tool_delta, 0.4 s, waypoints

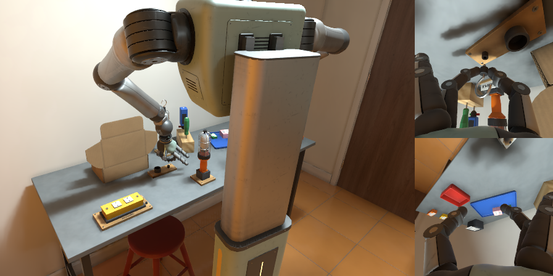R 256 543 1282, -3 91 42, -100 0 -6, 59, tips 0 -40 145, 23 100 132, 0 37 146, -23 102 129. L -162 704 1209, 2 92 40, -100 -1 7, 10, tips 0 15 145, 23 -94 137, 0 -13 146, -23 -92 138. Camera 1518, 2 43 90, 100 -5 0

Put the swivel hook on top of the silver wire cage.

R500500500500500500501t500500500i500504497m500500500r500500500 L492501480501500499490t500494498i500506505m500510496r500504502
